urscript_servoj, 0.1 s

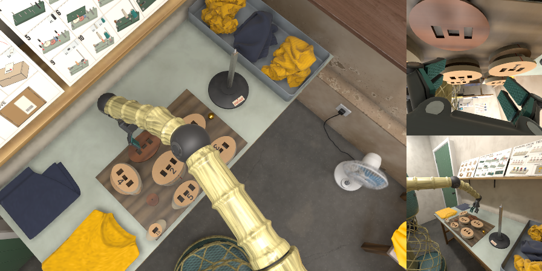R joints 91 -7 31 46 -39 -96 -154, 794 -22 129, -58 -36 -73, 23 -93 27, 112. Torso joints 823. Base. Camera 375 -90 1452, 24 -11 -97, -43 -90 -1
servoj([1.5836, -0.1138, 0.5435, 0.7992, -0.6736, -1.6756, -2.6953])
rq_move(0)
set_torso([0.823])
set_base([0.000, 0.000, 0.0000])

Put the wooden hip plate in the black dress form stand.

servoj([1.5253, -0.0976, 0.6589, 0.7423, -0.7544, -1.6982, -2.7571])
set_torso([0.822])
